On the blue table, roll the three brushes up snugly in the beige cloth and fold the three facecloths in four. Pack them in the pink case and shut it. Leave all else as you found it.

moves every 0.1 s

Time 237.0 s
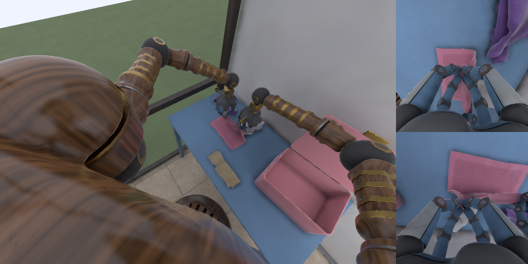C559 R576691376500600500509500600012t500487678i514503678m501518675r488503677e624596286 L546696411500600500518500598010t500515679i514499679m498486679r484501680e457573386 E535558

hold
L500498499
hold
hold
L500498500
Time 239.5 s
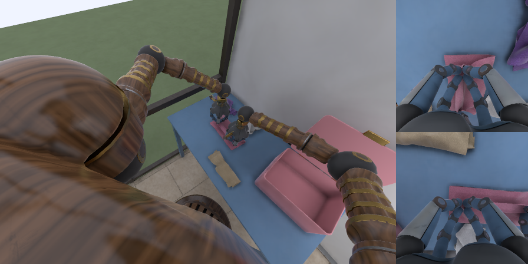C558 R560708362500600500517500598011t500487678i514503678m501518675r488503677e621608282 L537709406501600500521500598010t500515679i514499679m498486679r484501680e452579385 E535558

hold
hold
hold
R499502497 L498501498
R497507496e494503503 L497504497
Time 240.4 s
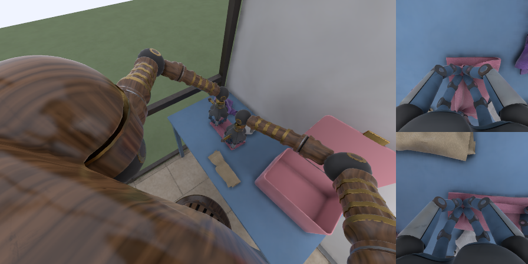C558 R557713361500600500517500598011t500487678i514503678m501518675r488503677e619610282 L535714405501600500521500598010t500515679i514499679m498486679r484501680e451582385 E535558

R500505497 L499502499
R500504497 L499502499
R500503498 L499502499
hold
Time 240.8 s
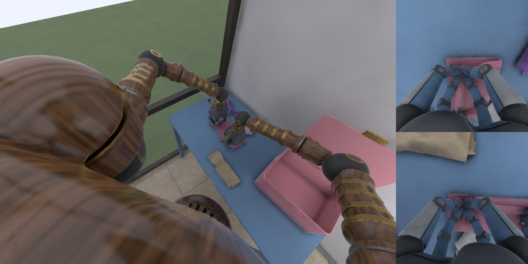C558 R557715361500600500517500598011t500487678i514503678m500518674r489503677e619611283 L535715405501600500521500598010t500515679i514499679m498486679r484501680e451583385 E535558

R501502498
hold
Rt500506496m500498500
R501502496t500500498i496497496m500502501r501497498 L498501499t500498497i496501496m502504496r507499495
R501502495t500488500i510497499m500510503r488498501 L496501499t500510499i509501499m502491499r493499498
R500502494t500484500i519497500m500515504r479498502 L495501500500500501500t500517500i518500500m502482500r484499499
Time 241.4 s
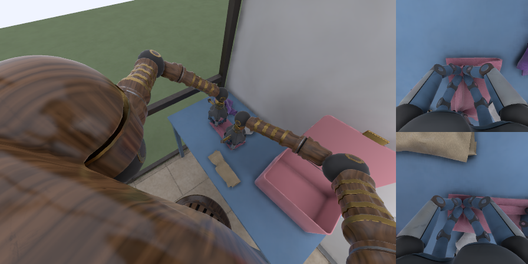C558 R557715361500600500517500598017t500484678i516502677m501519674r487501676e619611282 L535715405501600500521500598013t500517677i515500677m498485677r483501678e450583385 E535558

R500501494t500482501i519498501m499515505r478499503 L495500500t500518502i520500502m502480502r482499501
R501501495t500489501m499516506 L496499499t500515502i518500502m502482503r483500502
R501501495i505500501m499516506r495500501 L497500499t500510501i513500501m501486502r487500501e505502500
R501501495t500499500m498516506 L497500499t500503500i504500500m501490501r490500501
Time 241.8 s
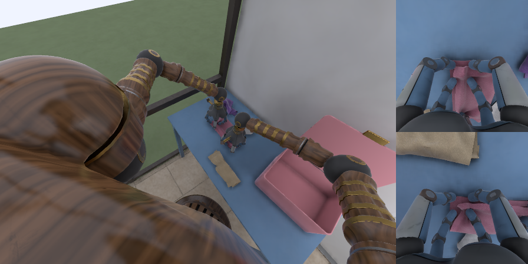C558 R557715359500600501517500598042t500466679i534500678m501527675r466500679e620611281 L533715406500600500521500598053t500537679i536500678m500464679r467500677e450583385 E535558

R501501495m498516506 L497499499t500499500i499500500m500497500r495500501
R501500496m498511504 L497499499t500493498i491500498m500509498r506500499
R501500496m498509504 L497499499t500488496i484500494m500519494r516500495
R501501496 Lt500485493i479500490m500524490r522500491
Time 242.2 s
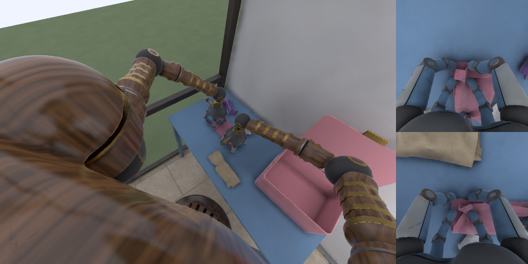C558 R557715357500600501517500599051t500466679i534500679m501537679r466500679e621612280 L531715406500600500521500598041t500530677i529500676m500470677r469500676e449582385 E535558

Rm497506503 Lt500490496i487500494m500516493r516500494
R501501498m497504502 Lt500498500i497500500m500504499r505501499
Lt500503503i505500504m500496504r498501503
Rm497502502 Lt500504503i507500504m500494504r496501503
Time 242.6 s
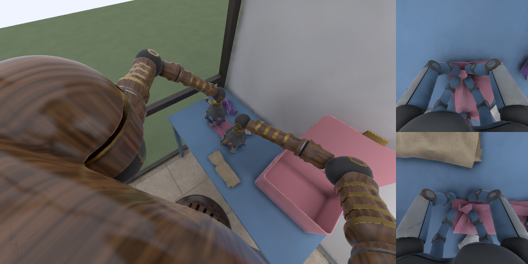C558 R557715357500600501517499599052t500466679i534500679m501538680r466500679e621612280 L531716406500600500521500598022t500523675i519500673m500482673r480499674e449582385 E535558

Li506500504m500494504r496501503
Rm497501501 Lt500503502i505500503m500495503r496500503
Rm497501501 Li504500502m500495502r496500502
Rm497500501 Lm500496502r496500502
Lt500501501i502500501
